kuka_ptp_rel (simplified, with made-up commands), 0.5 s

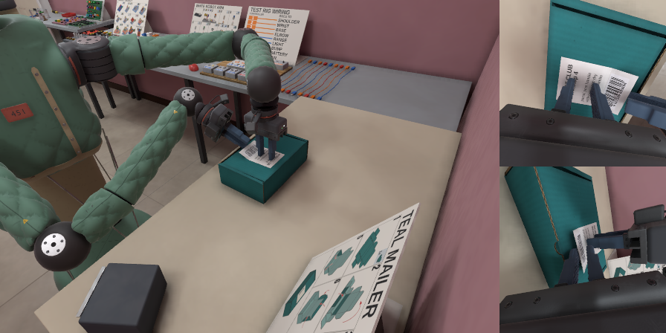R joints 60 -8 -76 104 2 -96 -17, 643 397 99, 83 28 -49, 49 6 87, 14. L joints 83 66 -80 109 88 -94 -39, 722 408 87, 1 0 -100, -99 -12 -1, 28. Torso joints 513. Base. Camera 1189 -94 586, -57 53 -62, 71 70 -6

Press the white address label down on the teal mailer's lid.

R: PTP_REL {A1 -0.13, A2 -1.49, A3 -0.33, A4 5.33, A5 -0.55, A6 -6.60, A7 0.30}
R: GRIP(50.2)
L: PTP_REL {A1 1.12, A2 1.02, A3 1.43, A4 2.04, A5 1.48, A6 -2.06, A7 1.09}
L: GRIP(28.1)
